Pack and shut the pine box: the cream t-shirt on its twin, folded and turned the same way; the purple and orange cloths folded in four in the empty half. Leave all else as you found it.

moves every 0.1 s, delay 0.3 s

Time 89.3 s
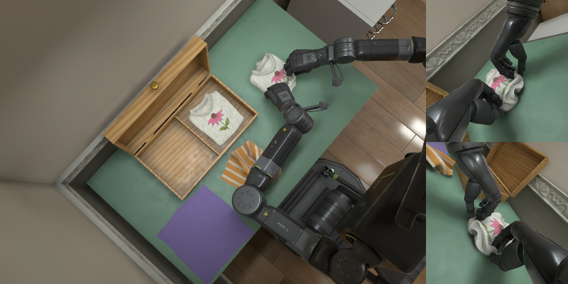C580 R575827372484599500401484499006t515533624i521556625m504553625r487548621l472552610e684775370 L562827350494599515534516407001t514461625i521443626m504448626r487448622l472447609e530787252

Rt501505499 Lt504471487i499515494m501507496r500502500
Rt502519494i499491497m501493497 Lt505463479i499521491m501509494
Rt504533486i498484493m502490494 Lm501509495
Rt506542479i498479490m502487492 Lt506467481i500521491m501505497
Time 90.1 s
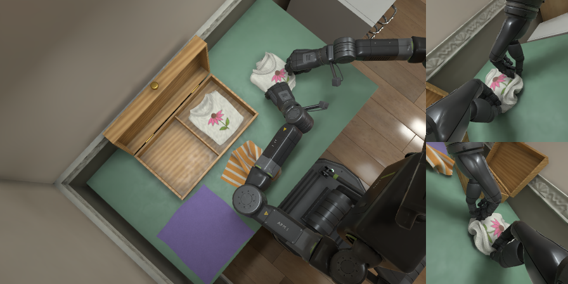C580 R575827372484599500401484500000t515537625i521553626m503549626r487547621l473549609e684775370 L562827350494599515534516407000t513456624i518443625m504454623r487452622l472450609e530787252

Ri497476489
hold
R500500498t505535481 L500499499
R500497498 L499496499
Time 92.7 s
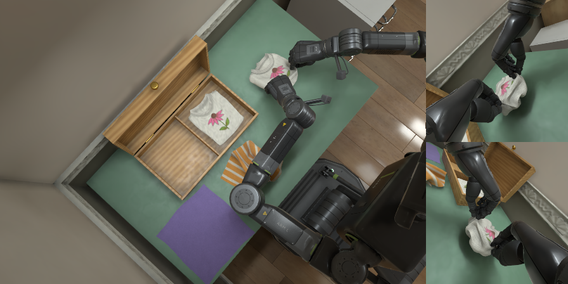C580 R574811374484599500401484504000t515543624i523556627m505543624r487547621l473549609e683770371 L559811352495599515533516407000t514455623i518442626m504454623r487452622l472450609e528777254

R498475502500503500500 L495476502501501500500e498484502
R498475502500502501500 L496475502
R498475501500502501500 L496475502501501500500
R498475501500502501500 L496475502501501500500
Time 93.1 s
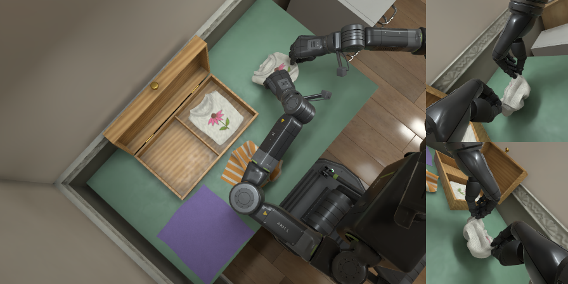C580 R573802375484599502402484508000t515543624i523556627m505543624r487547621l473549609e682766372 L557802353495599515532516406000t514455623i518442626m504454623r487452622l472450609e527771255

R498475501500502501500 L495475501502501501500
R498475501501501502500 L495475501
R498476501501501502500 L496476501
R499477501 L496477501501500500500
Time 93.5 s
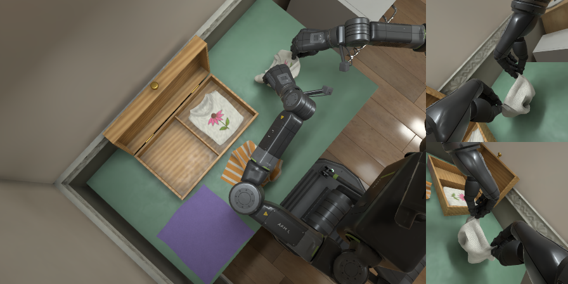C580 R572793377483599502402483511000t515543624i523556627m505543624r487547621l473549609e680764373 L555792355495599516530517406000t514455623i518442626m504454623r487452622l472450609e526766256

R499479501500502501500 L496479501
R499480500 L496480501502500500500
R499482500500502501500 L498481501
R499483500 L498483500
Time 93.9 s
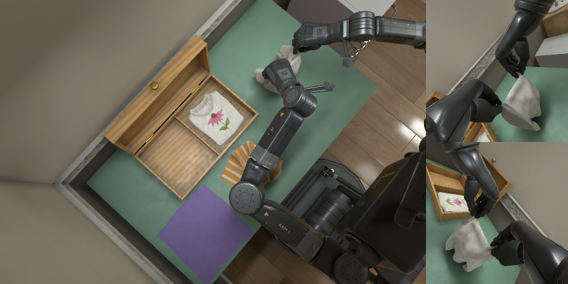C580 R571784377481598503403481512000t515543624i523556627m505543624r487547621l473549609e679761373 L553783355494598518530519406000t514455623i518442626m504454623r487452622l472450609e526762257

R499485500 L498486500501501501500
R499487500 L498488500
R499492499 L499492500
R500497499500501500500 L499496499
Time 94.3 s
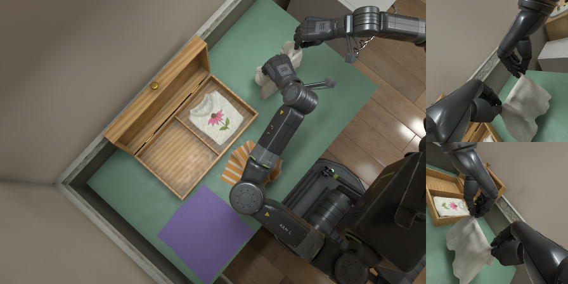C580 R571777378480598503403480514000t515543624i523556627m505543624r487547621l473549609e678760374 L552777356494598519530520407000t514455623i518442626m504454623r487452622l472450609e526759257

hold
L500499498
hold
hold
